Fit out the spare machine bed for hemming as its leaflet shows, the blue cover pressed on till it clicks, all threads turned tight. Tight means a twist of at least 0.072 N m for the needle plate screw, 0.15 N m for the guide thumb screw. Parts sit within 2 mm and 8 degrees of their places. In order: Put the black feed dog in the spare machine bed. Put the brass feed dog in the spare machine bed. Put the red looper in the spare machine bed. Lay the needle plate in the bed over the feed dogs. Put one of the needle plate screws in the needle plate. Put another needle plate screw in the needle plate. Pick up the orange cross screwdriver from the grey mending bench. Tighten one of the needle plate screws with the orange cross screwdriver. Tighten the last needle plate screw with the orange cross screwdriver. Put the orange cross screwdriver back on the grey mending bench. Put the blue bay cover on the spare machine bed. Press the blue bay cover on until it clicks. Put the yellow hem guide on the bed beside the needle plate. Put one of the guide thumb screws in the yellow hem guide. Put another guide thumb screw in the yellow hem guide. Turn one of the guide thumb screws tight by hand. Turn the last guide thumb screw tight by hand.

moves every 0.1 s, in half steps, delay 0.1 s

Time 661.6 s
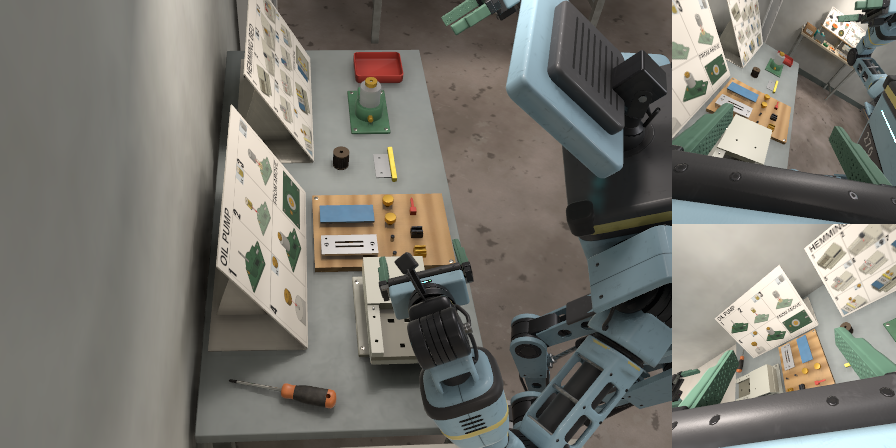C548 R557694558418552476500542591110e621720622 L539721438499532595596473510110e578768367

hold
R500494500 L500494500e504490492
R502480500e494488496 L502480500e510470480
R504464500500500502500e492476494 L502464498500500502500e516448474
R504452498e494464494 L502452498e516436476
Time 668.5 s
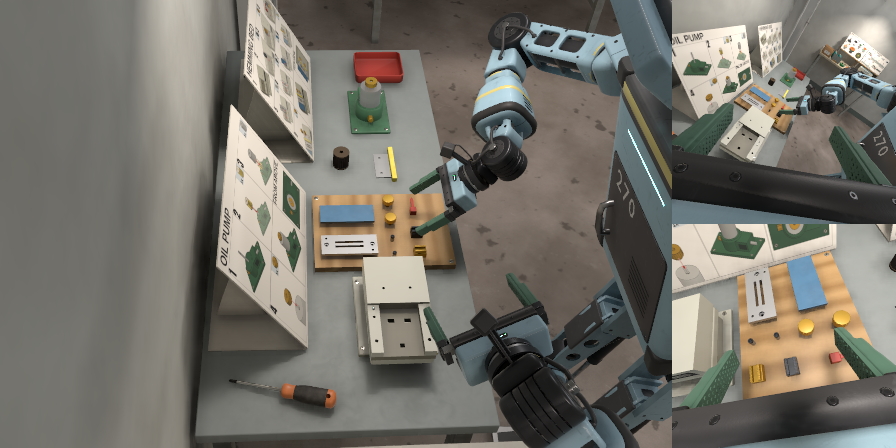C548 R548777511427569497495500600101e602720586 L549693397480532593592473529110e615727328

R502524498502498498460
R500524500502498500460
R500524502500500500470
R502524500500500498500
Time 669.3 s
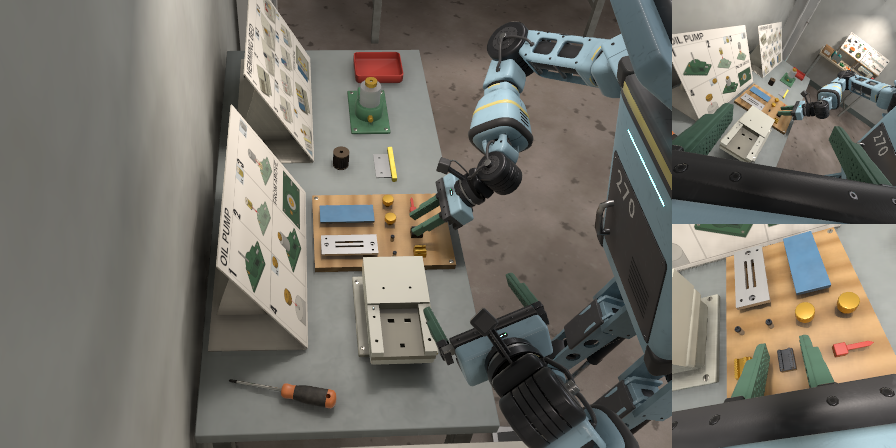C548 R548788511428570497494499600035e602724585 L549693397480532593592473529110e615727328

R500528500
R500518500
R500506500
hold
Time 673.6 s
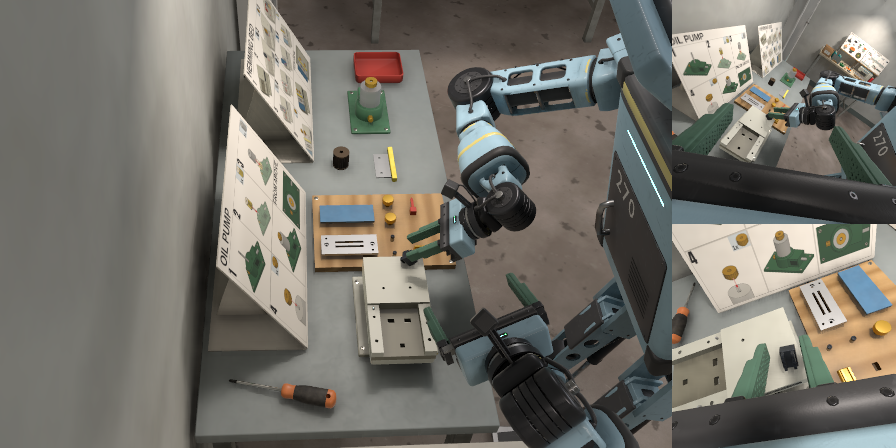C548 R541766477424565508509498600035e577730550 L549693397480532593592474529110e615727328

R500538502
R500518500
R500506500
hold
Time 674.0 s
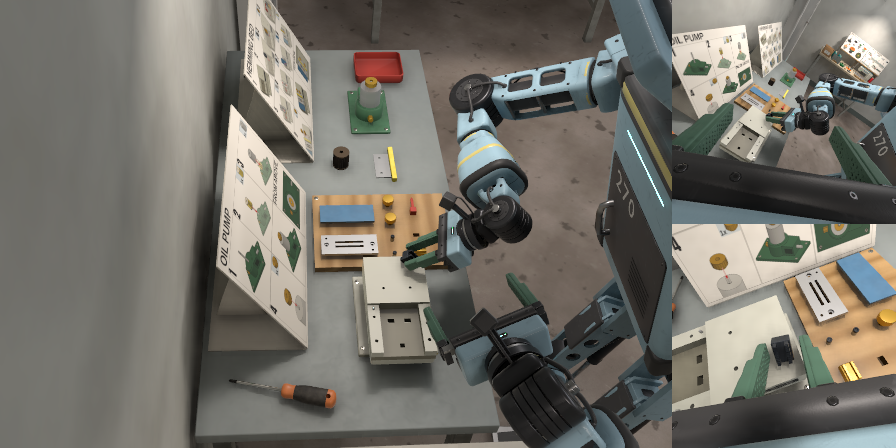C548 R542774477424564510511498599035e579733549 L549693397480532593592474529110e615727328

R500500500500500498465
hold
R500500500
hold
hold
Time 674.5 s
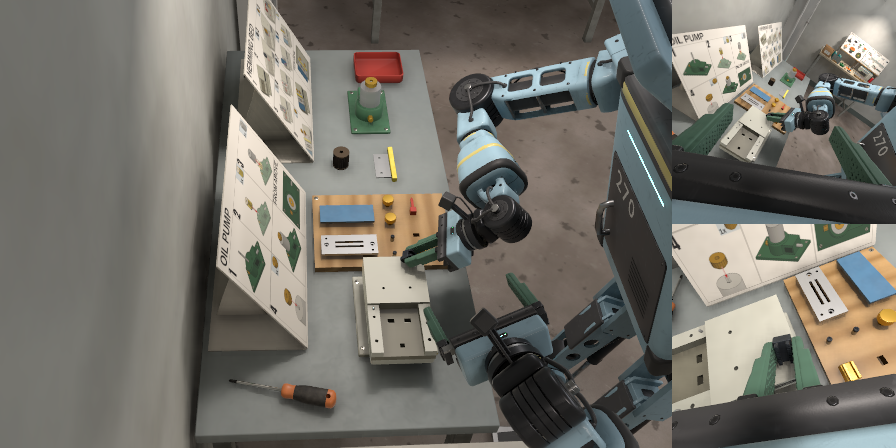C548 R542774477425565510511497599019e579733549 L549693397480532593592474529110e615727328

hold
R500482500
R500464496498500498500
R490468476498500484500
R482482450498500468500
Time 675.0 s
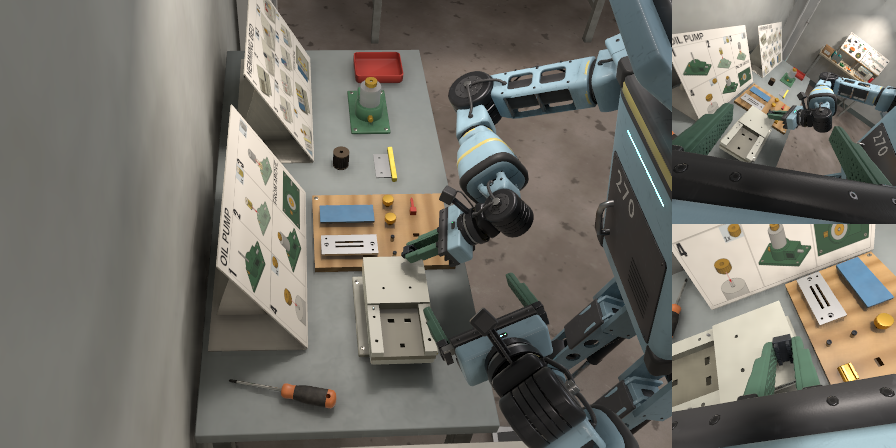C548 R541770476426567509511498599019e578732549 L549693397480532593592474529110e615727328

R474486428496496454500
R472484414496492444500
R472486410496490440500
R474492414496490442500
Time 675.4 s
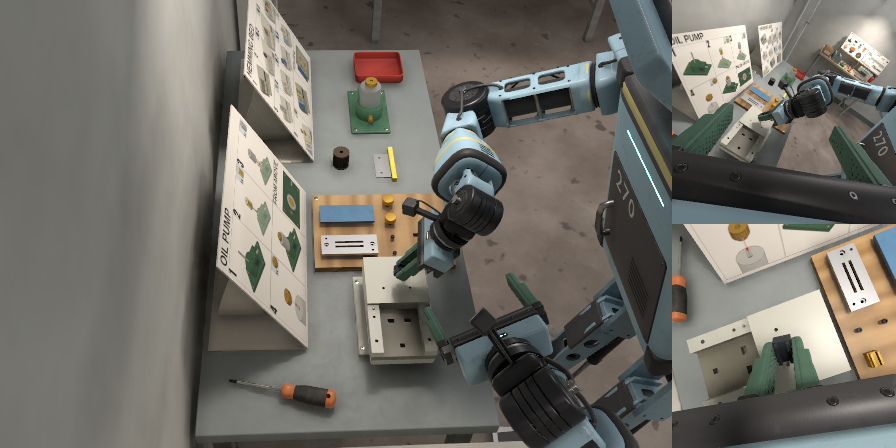C548 R536767460455589506507497600019e572727536 L549693397480532593592474529110e615727328

R482520430496490446500
R492550450496490448500
R498560472498490462500
R498550488500490480500
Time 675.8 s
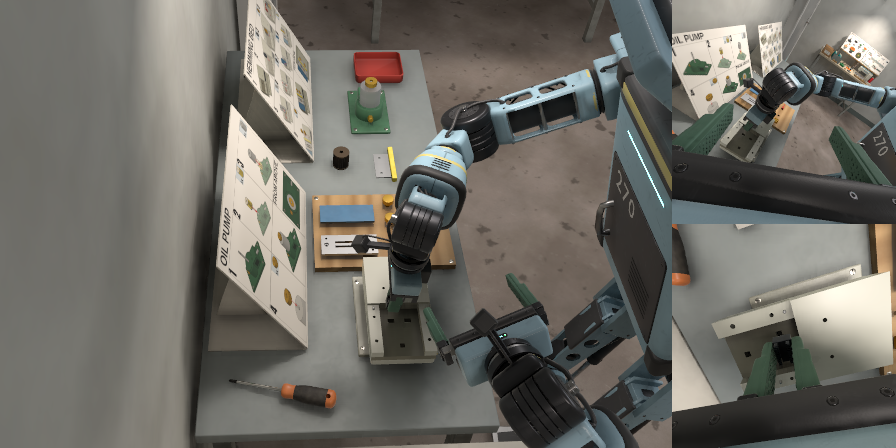C548 R533773446495600502498498600019e569724517 L549693397480532593592473529110e615727328

R500532498500494494500
R500512502
hold
hold
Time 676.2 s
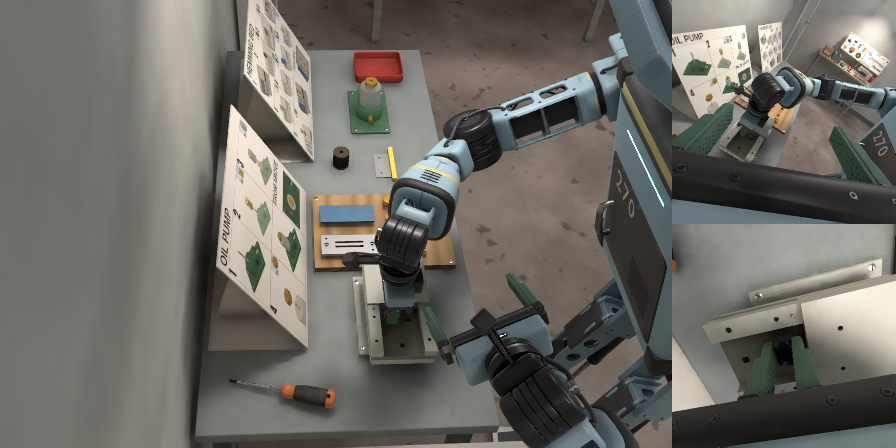C548 R532778446500600502494498600019e570726512 L549693397480532593592474529110e615727328

hold
R502504500500498498500
R502506500
R502508498
R500510498
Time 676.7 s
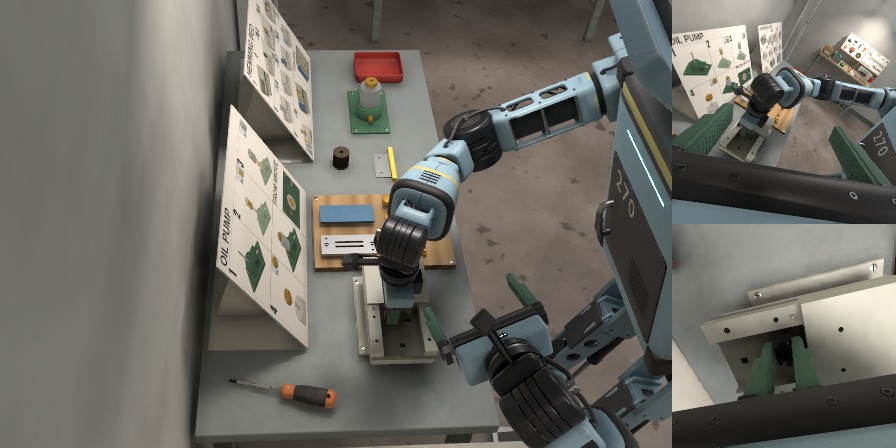C548 R533779446501600502493498600019e570726512 L549693397480532593592473529110e615727328

R500510500
R500508502
R500508502
R500508500
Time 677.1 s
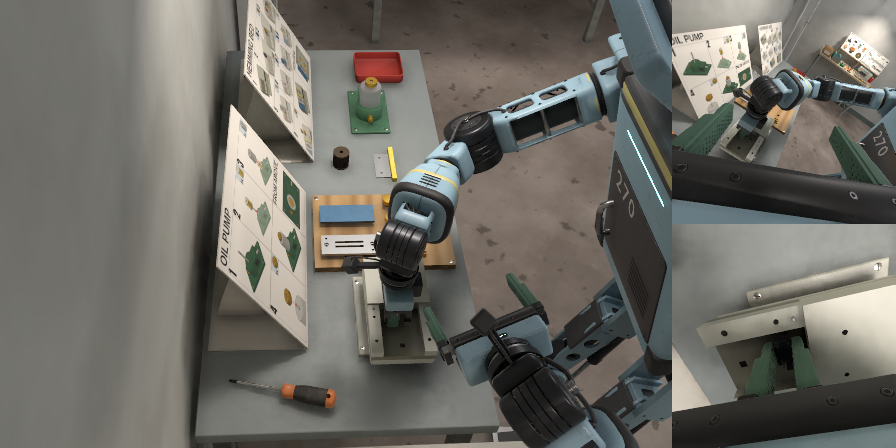C548 R533781446501600502493498600019e571727512 L549693397480532593592473529110e615727328

R500506500
hold
hold
R500500500
hold
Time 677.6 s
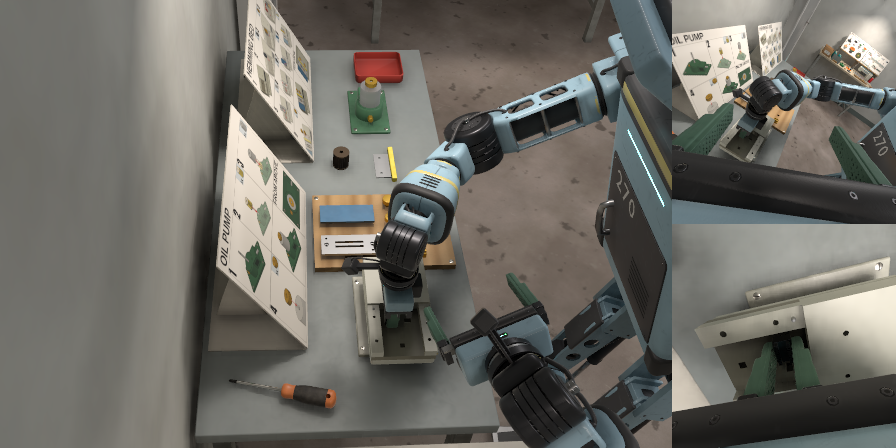C548 R533782446501600502493498600019e571727512 L549693397480532593592473529110e615727328

hold
hold
R498500500500500500510
R498500500500500500507
R500496500
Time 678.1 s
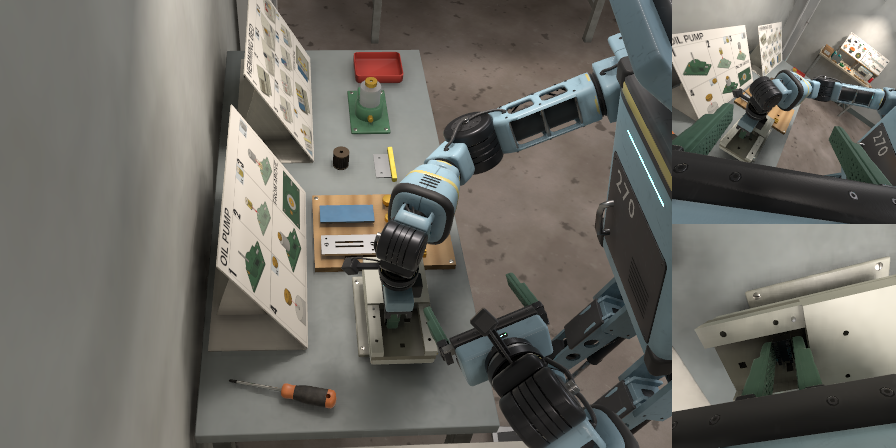C548 R533782446501600502493498600028e571727512 L549693397480532593592473529110e615727328

R502472500
R502448504500500502500
R508452524500500510500
R516470548500500518510
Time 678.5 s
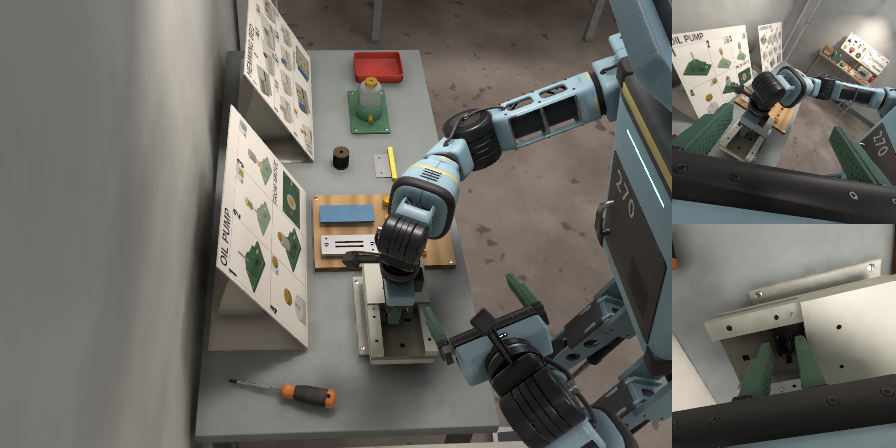C548 R533776446500600502493498600026e570725513 L549693397480532593592474529110e615727328

R524478570498500524500
R528476586498500530500
R530482592498500532500
R532488594498500532500
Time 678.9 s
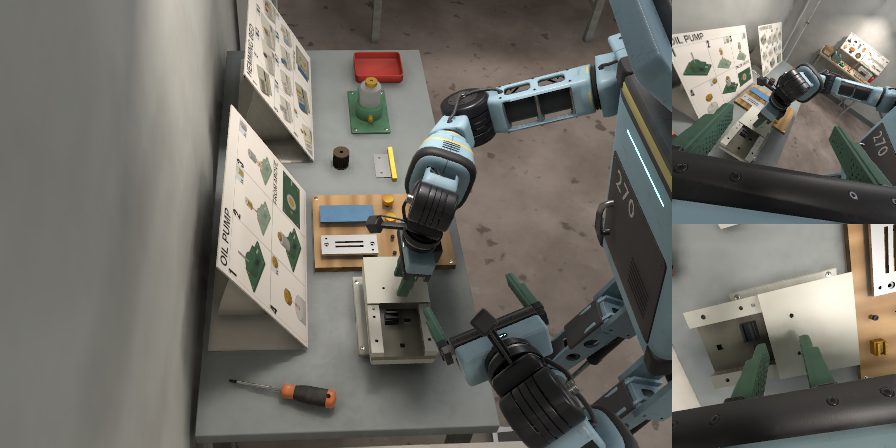C548 R537770460482598500494498600036e571727533 L549693397480532593592474529110e615727328

R532494592498500532500
R532498592498500534500
R530500594498500534500
R528506588498500534500
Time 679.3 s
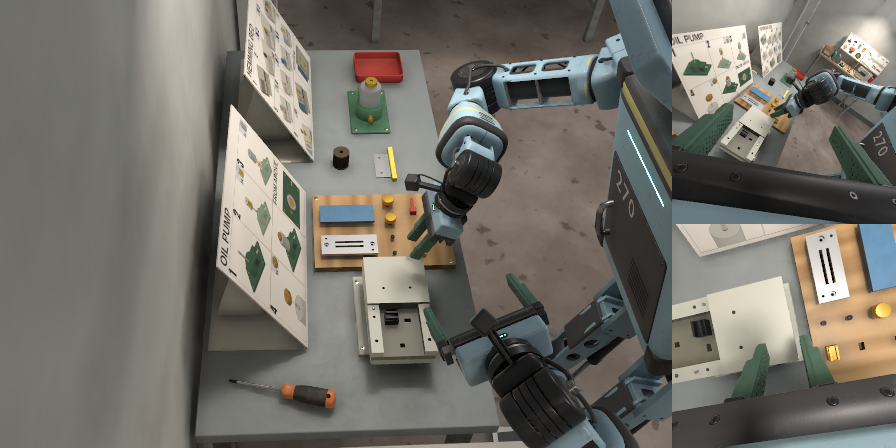C548 R544768480457590498494499600036e580728557 L549693397480532593592473529110e615727328

R520534566498502536500
R510562540498502536500
R502564518498500526500
R498552506500500518500
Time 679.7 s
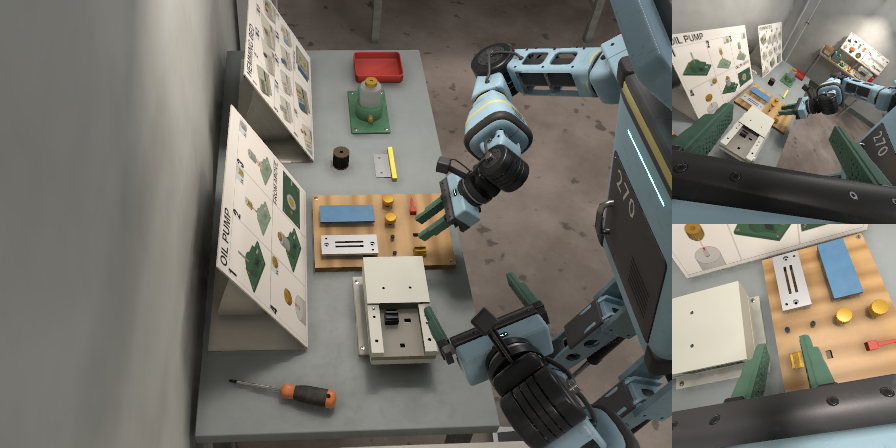C548 R549775495434575497495499600036e594731574 L549693397480532593592474529110e615727328

R498528500500500510500
hold
hold
R500502500
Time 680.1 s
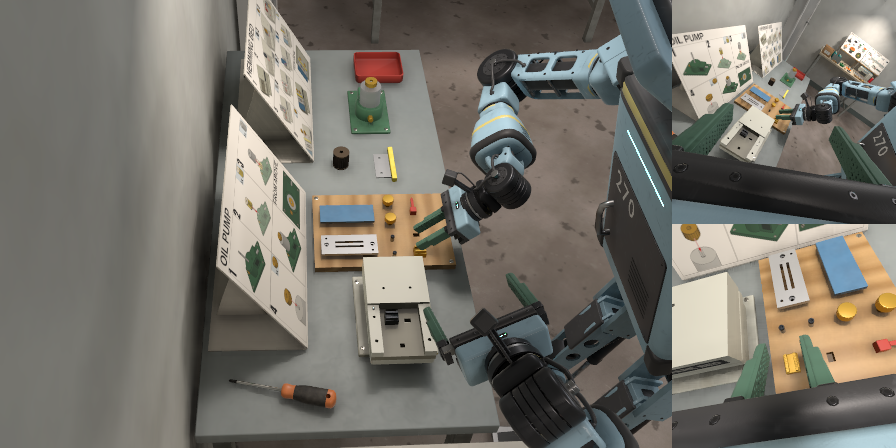C548 R549781496428569497495499600036e597735574 L549693397480532593592474529110e615727328

R500504500
R500520500
R502536502
R502538502500498500500
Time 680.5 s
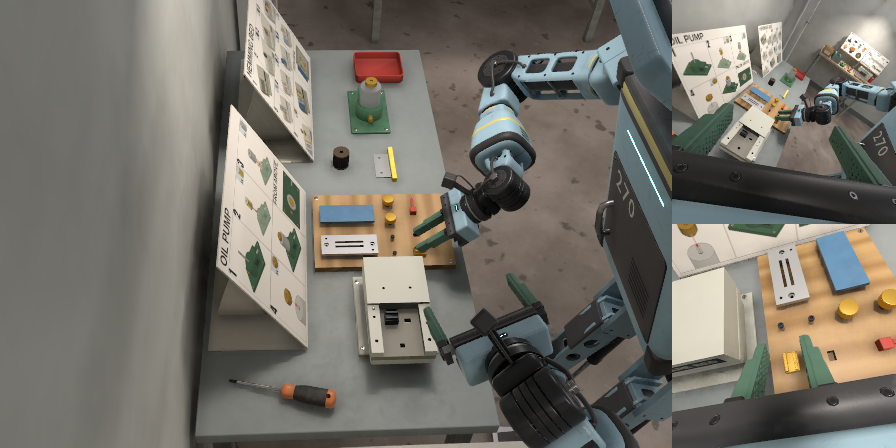C548 R549784496428570497495499600036e598736574 L549693397480532593592474529110e615727328

R502534500
R500530502
R502524500
R500512500
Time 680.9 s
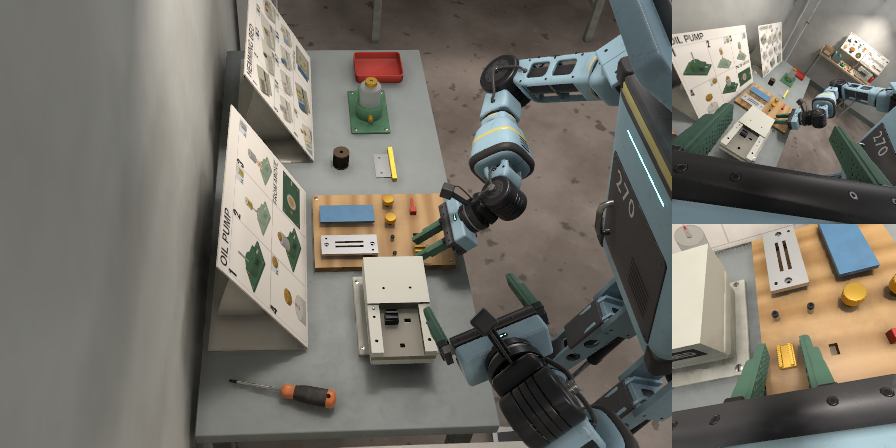C548 R549792496428570496494499600036e600738574 L549693397480532593592473529110e615727328

R500504500
hold
hold
R500500500500500500464
hold
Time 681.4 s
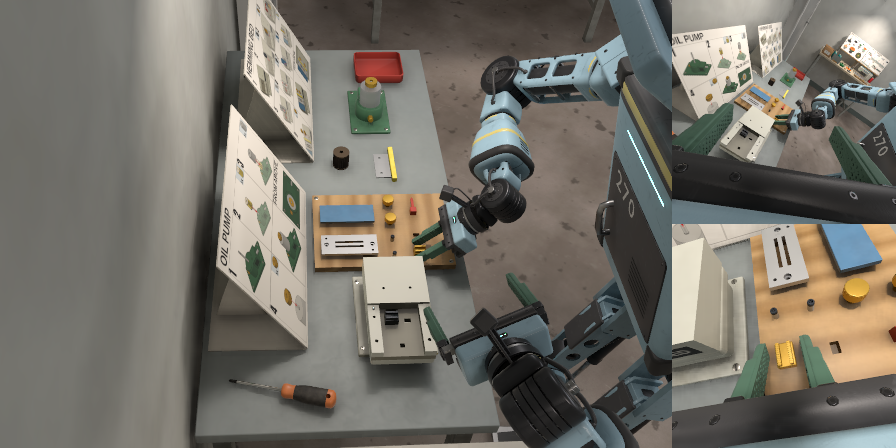C548 R549793496428570496494499600036e600739574 L549693397480532593592474529110e615727328

hold
hold
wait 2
R500474500
R500448500
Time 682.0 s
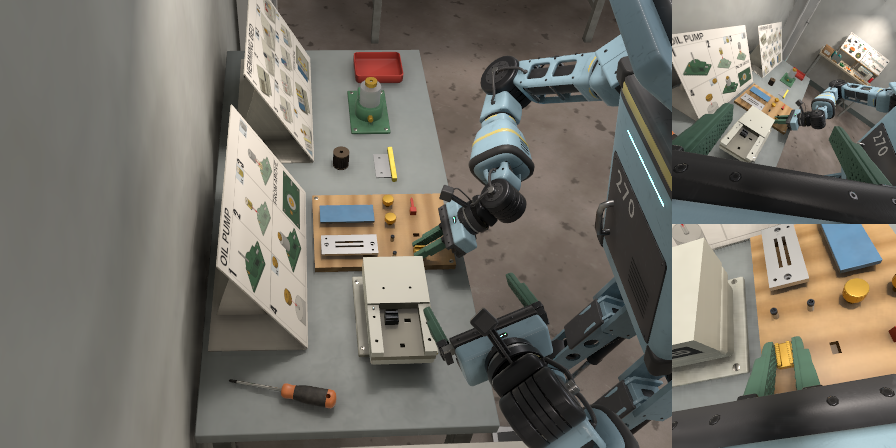C548 R549793496428570496494499600019e600739574 L549693397480532593592473529110e615727328

R500436500
R500438498
R498438492
R496440480
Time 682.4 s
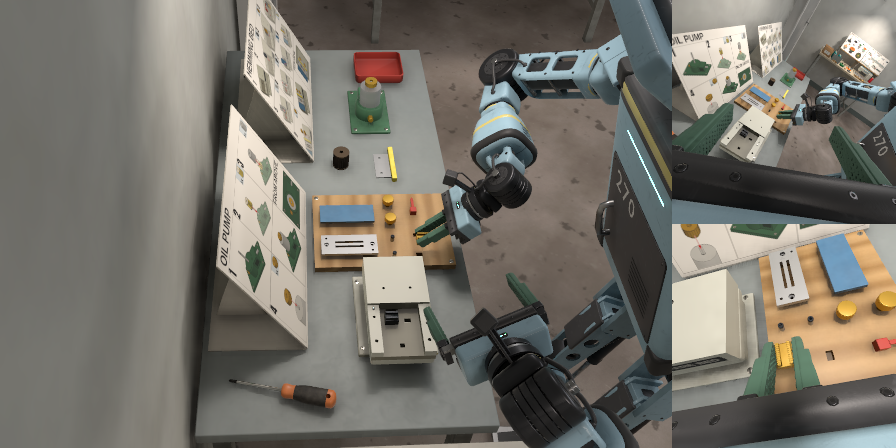C548 R549780496428570496494499600019e598734575 L549693397480532593592474529110e615727328

R492436456
R486438434
R482458414502500500500
R480482404
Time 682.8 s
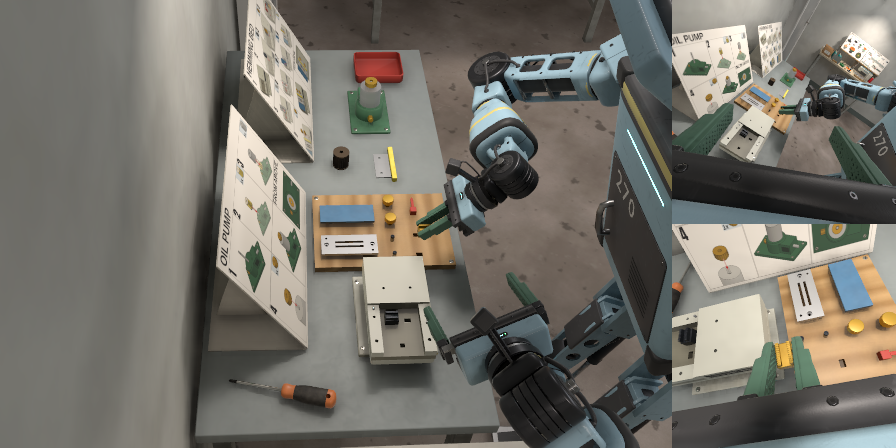C548 R547766487428570496494499600019e589733567 L549693397480532593592474529110e615727328

R480494400e452510398
R478498398
R480504400
R480512402
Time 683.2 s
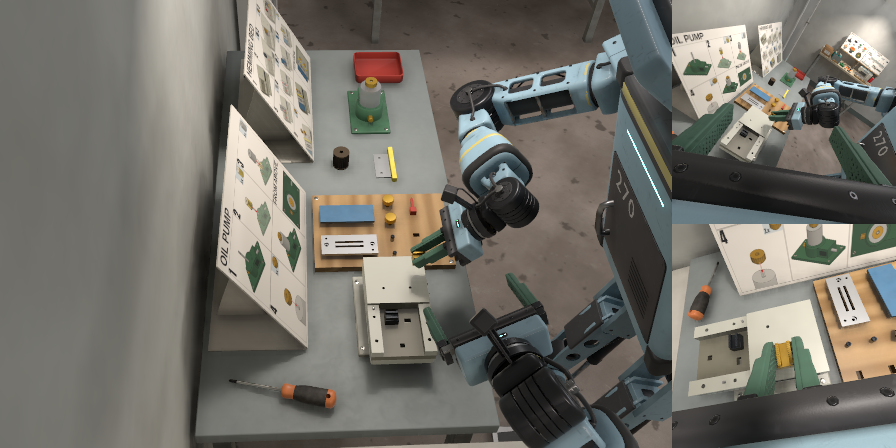C548 R542764465428570497494498600019e578736544 L549693397480532593592473529110e615727328

R484534420
R488556442
R494558468
R498544488
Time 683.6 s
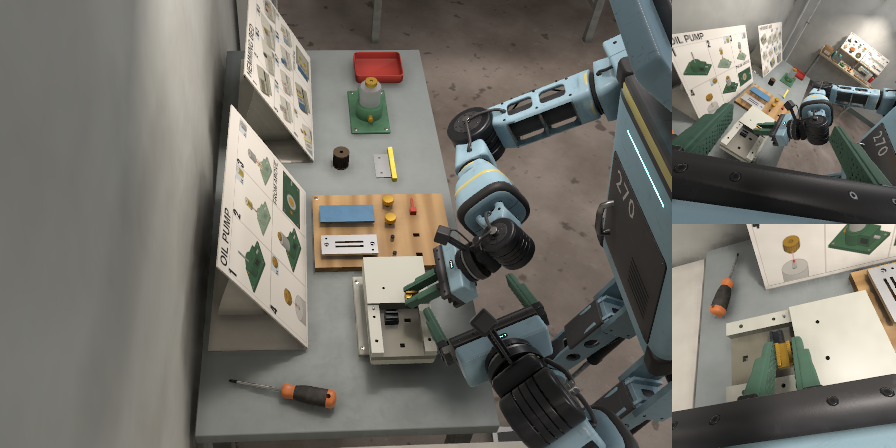C548 R539771447428570497494498600019e576739527 L549693397480532593592473529110e615727328

R500524498
R500508500
hold
hold
R500502500
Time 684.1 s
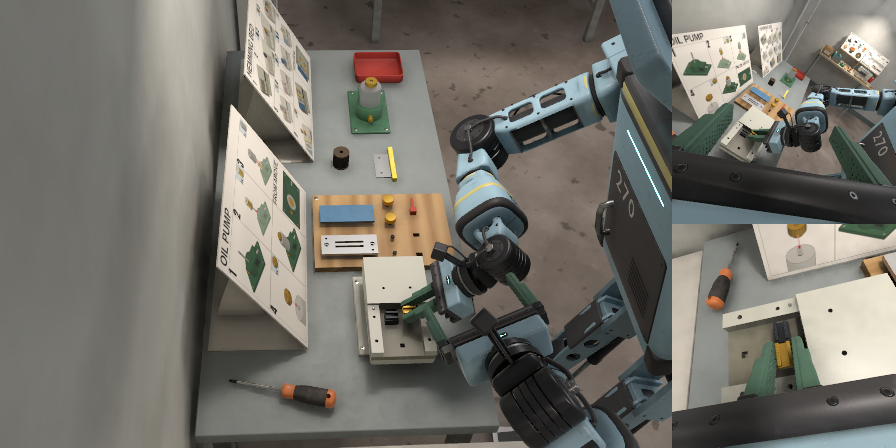C548 R539777446428569496494498600019e578741525 L549693397480532593592474529110e615727328

R498504498
R498508496
R500510498
R500510500
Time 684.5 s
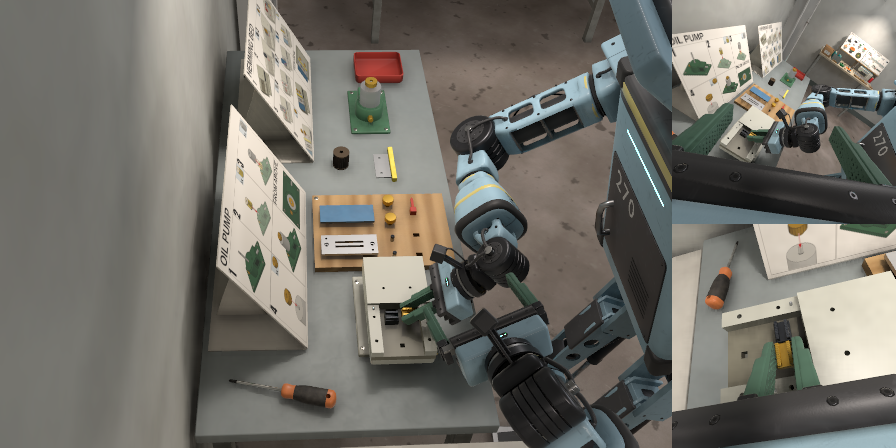C548 R538778445428569497494498600019e578741525 L549693397480532593592473529110e615727328

R500510500
R500510500
R500510500
R500506500
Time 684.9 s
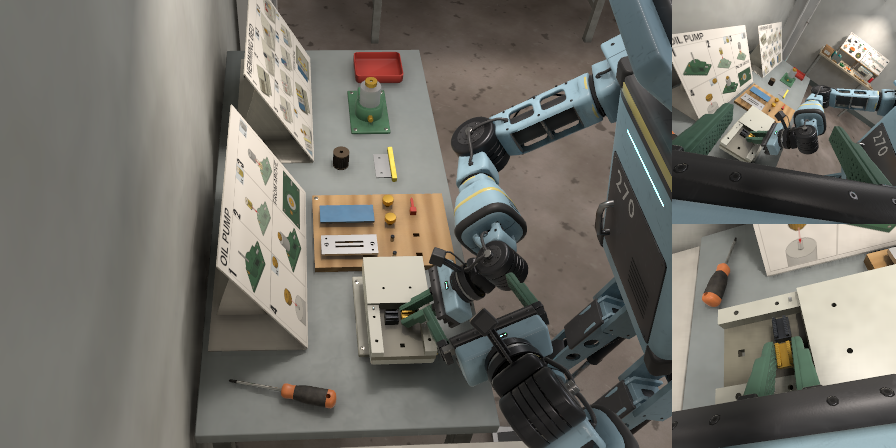C548 R538780445428569497494498600019e579742525 L549693397480532593592473529110e615727328

hold
hold
R500500500
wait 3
R500500500500500500510
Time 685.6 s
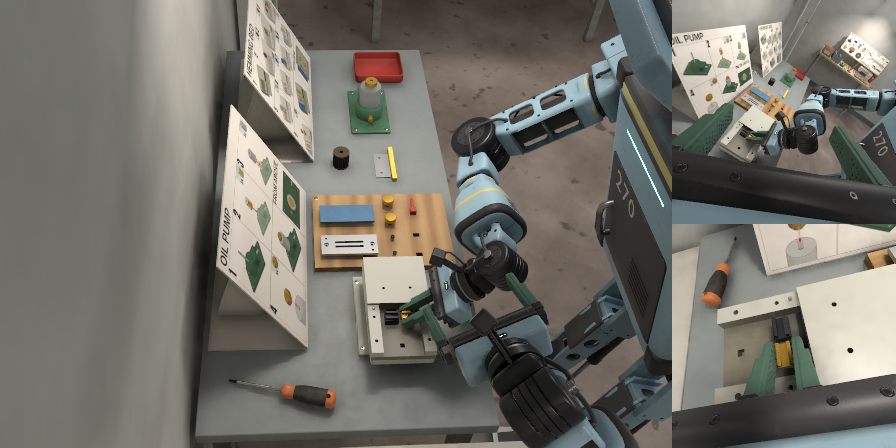C548 R538780445428569496494498600019e579742525 L549693397480532593592473529110e615727328

R500500500500500500507
hold
hold
R500498500
R500478500
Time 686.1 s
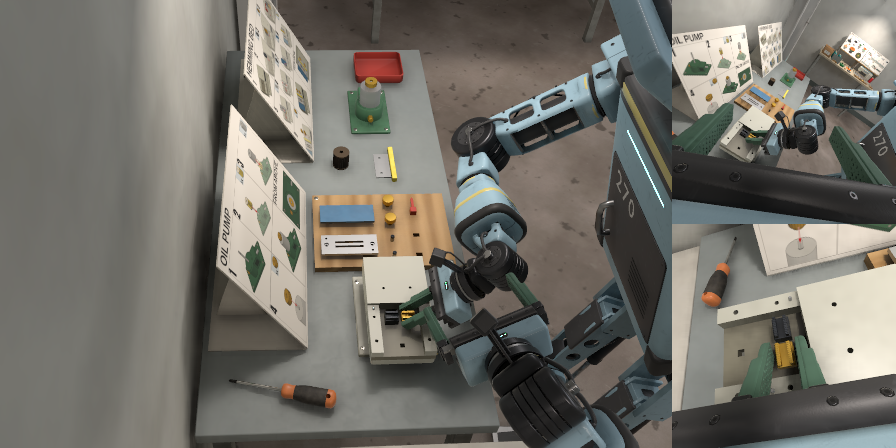C548 R538780445428569496494498600026e579742525 L549693397480532593592474529110e615727328

R500450502
R502448522500500494500
R506466548502502484504
R510486578500520476500
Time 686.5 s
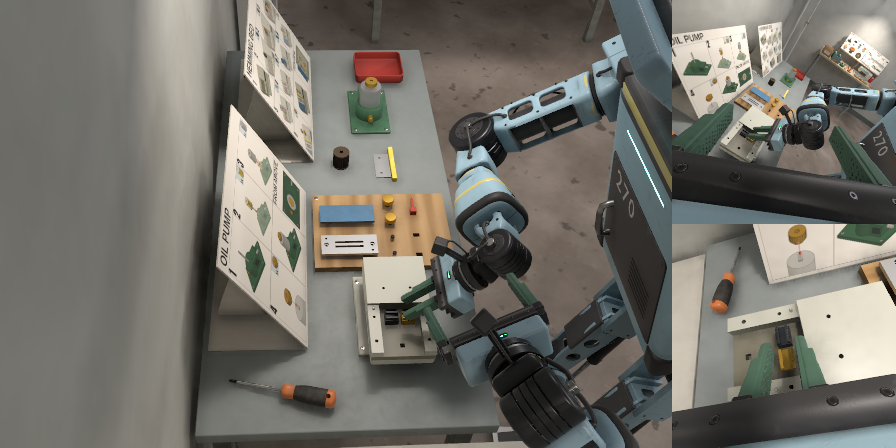C548 R538772447429571496494499600026e577739527 L549693397480532593592474529110e615727328

R512498602498544474500
R514504612496556472500
R516506614494560470500e518508548
R516506614490560472500e510488562
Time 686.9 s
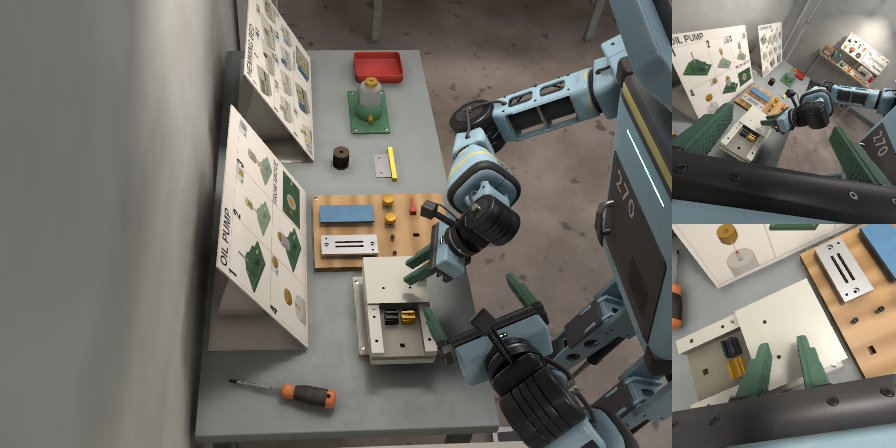C548 R541771468445583512520500598030e579740537 L549693397480532593592473529110e615727328

R516504610488560474500e504466576
R516506610484560474500e508456588
R516508606482560476500e518452594
R516518604478560478500e530452598
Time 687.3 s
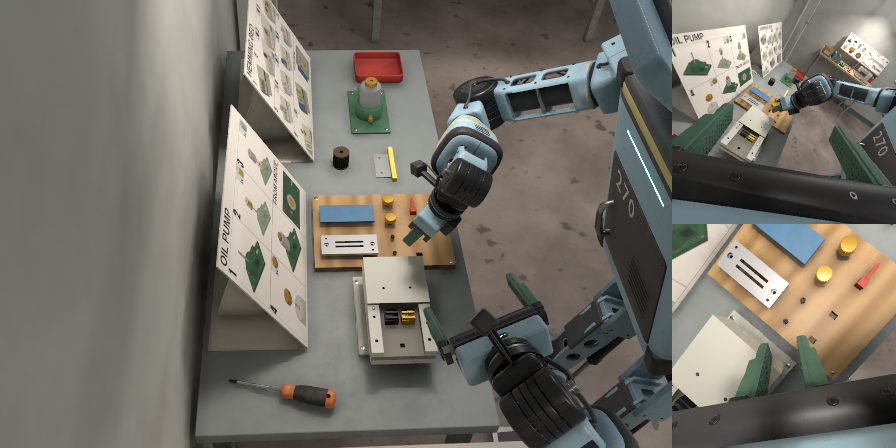C548 R545772492471593522561500579030e581734554 L549693397480532593592474529110e615727328

R514524600476560480500e544458596
R514532596474558484500e560478586
R512538590474558488500e570492578
R508540574478558492500
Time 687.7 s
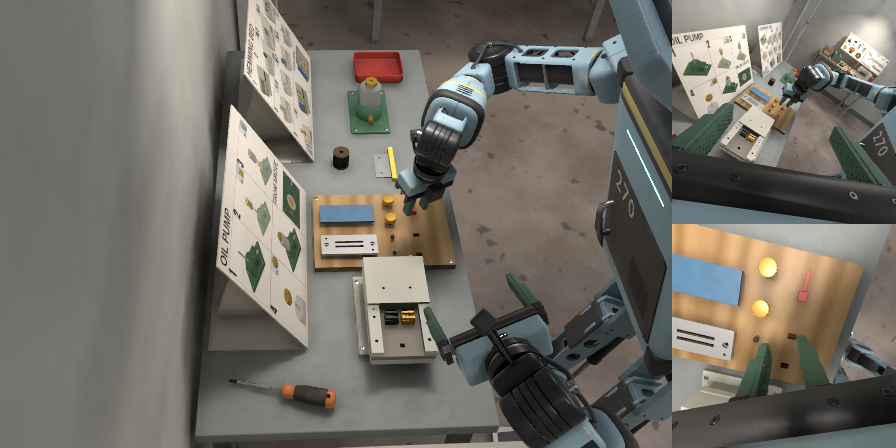C548 R548777514494599512590500544030e591726574 L549693397480532593592474529110e615727328

R504532552484556496500
R502518528490538498500
hold
R500500500500502500500
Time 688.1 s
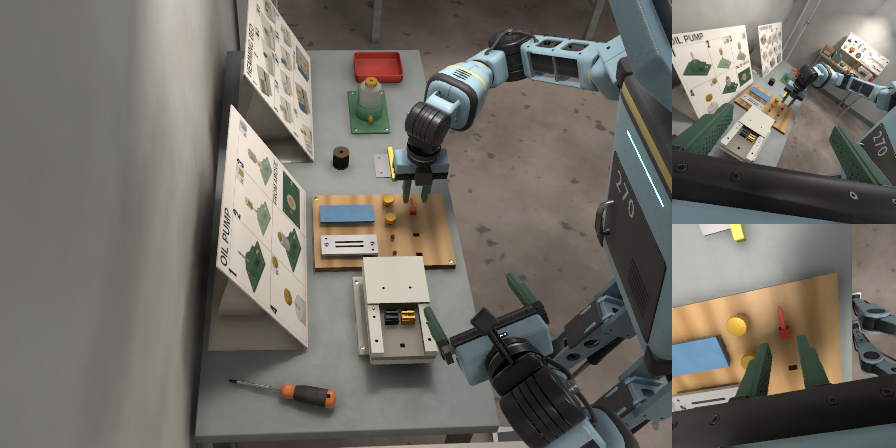C548 R550784526500600500600500507030e602726584 L549693397480532593592474529110e615727328

hold
R500502500
R500522500
R500544498500498498500
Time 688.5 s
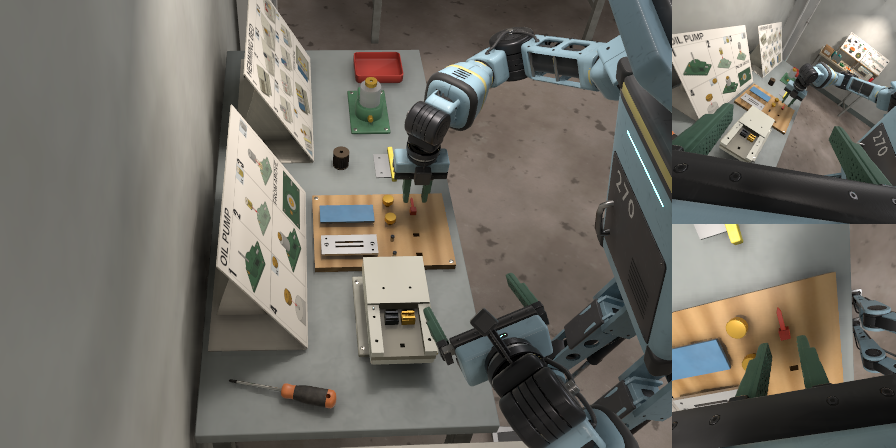C548 R550784526500600500600500506030e602726584 L549693397480532593592474529110e615727328

R500550498
R500540498
R500524500
hold
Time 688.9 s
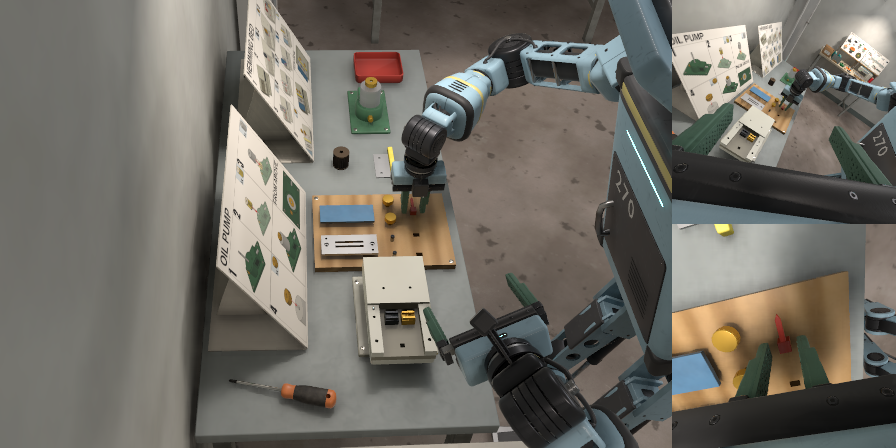C548 R550794526501600500600499507030e602729582 L549693397480532593592473529110e615727328

hold
R502500500500500500470
hold
R500500500
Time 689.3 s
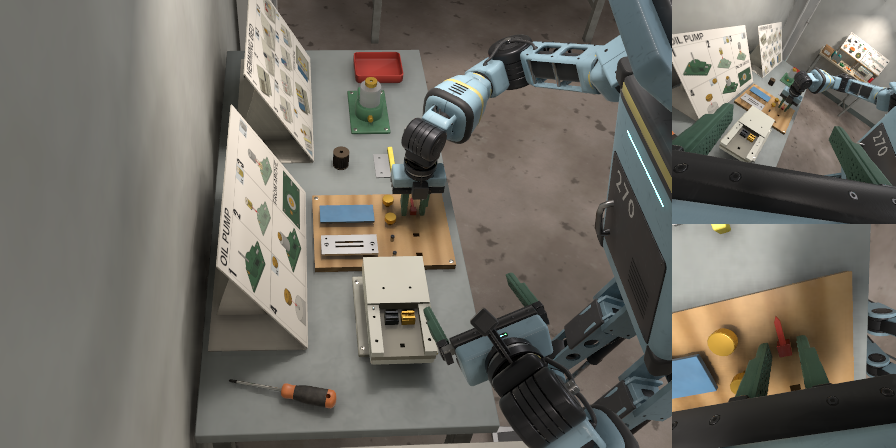C548 R550795526501600500600499507027e602730582 L549693397480532593592474529110e615727328

hold
hold
hold
R500486500
R500472496
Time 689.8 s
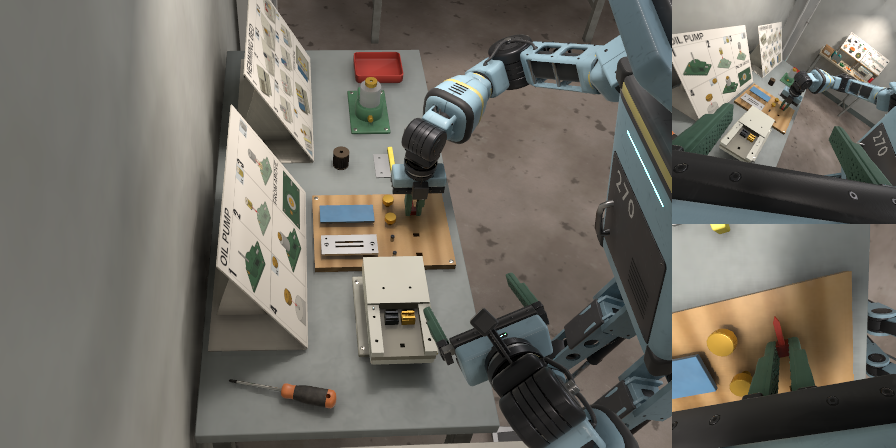C548 R550795526501600500600499507013e602730582 L549693397480532593592473529110e615727328

R496466474
R494464448
R490456426
R490448412
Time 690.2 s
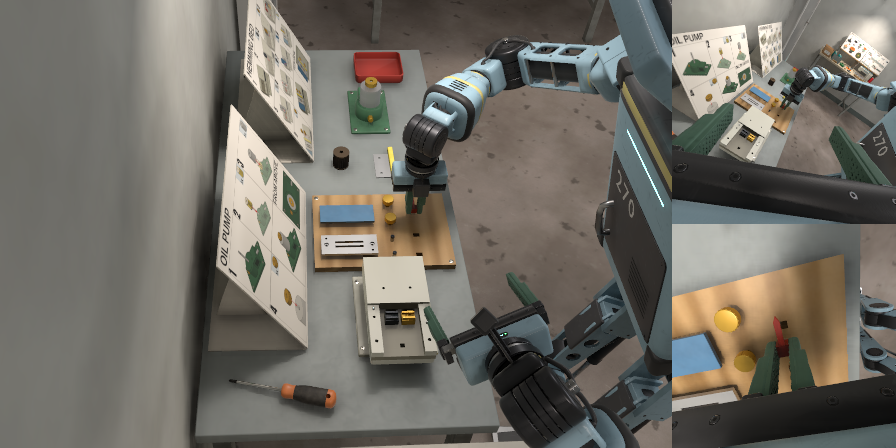C548 R549788521501600500600499507013e599730579 L549693397480532593592474529110e615727328

R490446408
R488446406
R488448404e442488426
R488452402e438470426
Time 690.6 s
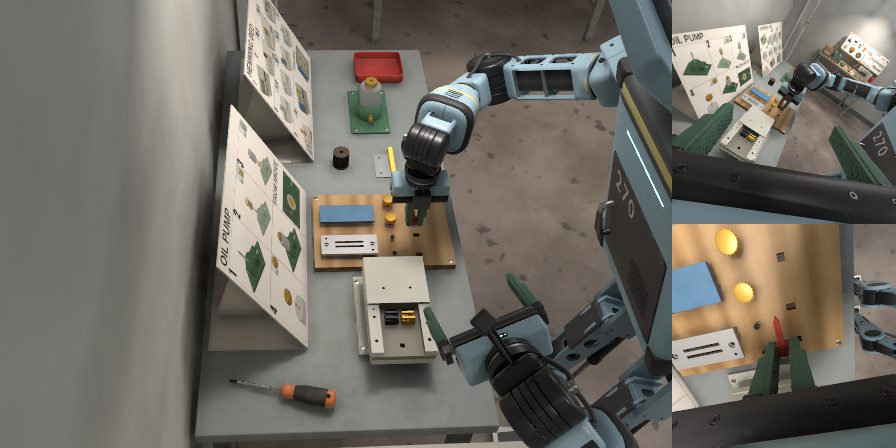C548 R547776501501600500600499507013e587731566 L549693397480532593592474529110e615727328

R486462400e442468422
R488472394e446464416
R486480394e456470410
R486488392500502502500e466482402
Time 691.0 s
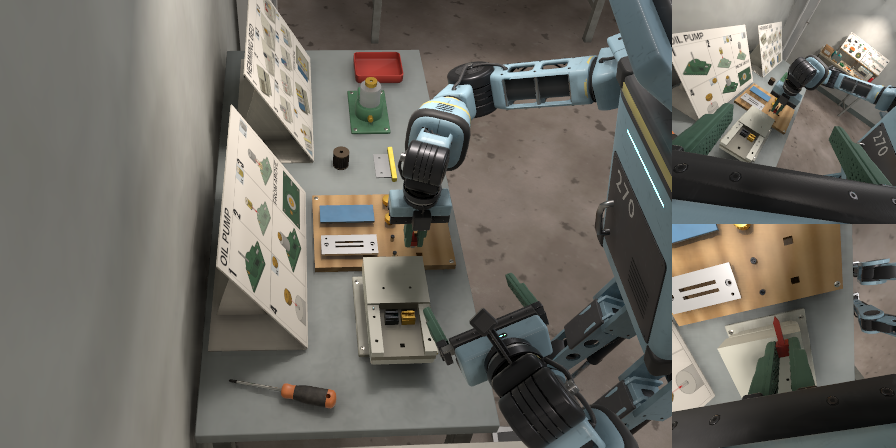C548 R544768478501600501600499507013e574724548 L549693397480532593592473529110e615727328

R488496392
R486498392
R484506392
R486516394
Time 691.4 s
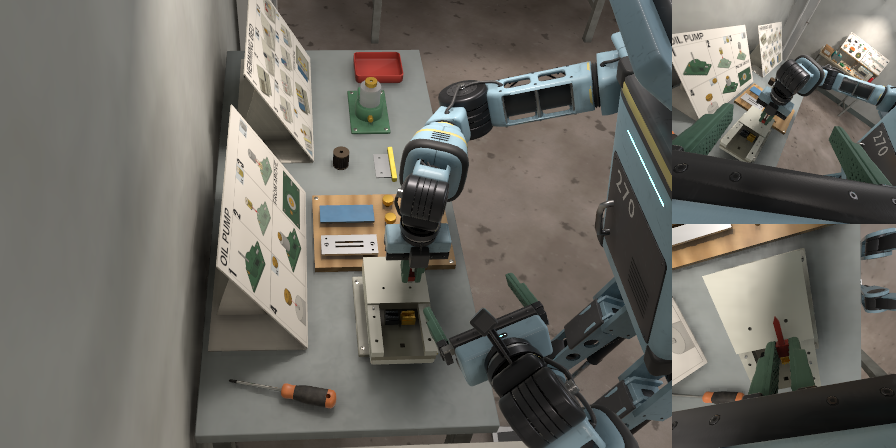C548 R540766455500600501600499506013e568721526 L549693397480532593592473529110e615727328

R488536408
R490554422
R492554452
R496542478
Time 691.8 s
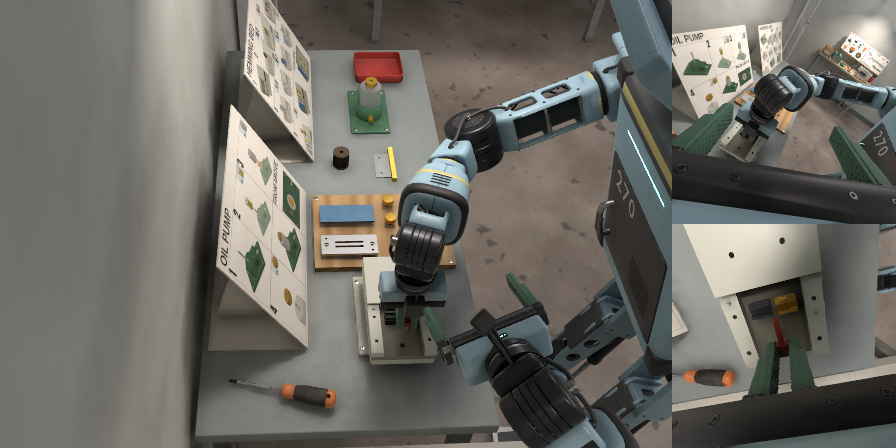C548 R538773434500600502600500506013e569721504 L549693397480532593592473529110e615727328

R498526496
hold
hold
R500500500
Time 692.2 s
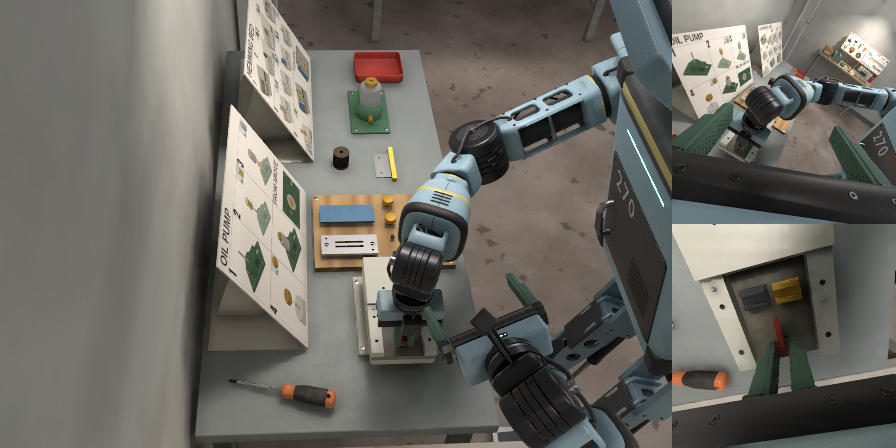C548 R537779431500600501600500506013e571723501 L549693397480532593592474529110e615727328

hold
R500504500
R500506500
R500508500
R500508500
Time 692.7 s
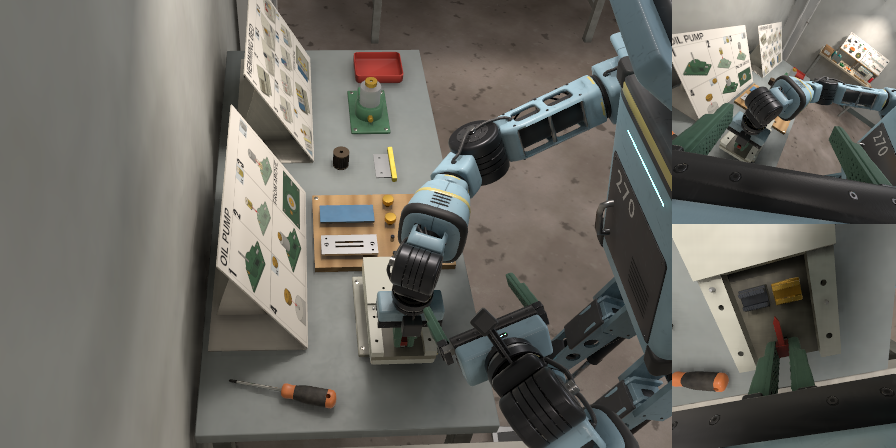C548 R537780431500600501600500506013e571723501 L549693397480532593592473529110e615727328

R500510500
R500510500
R500510500
R500508500
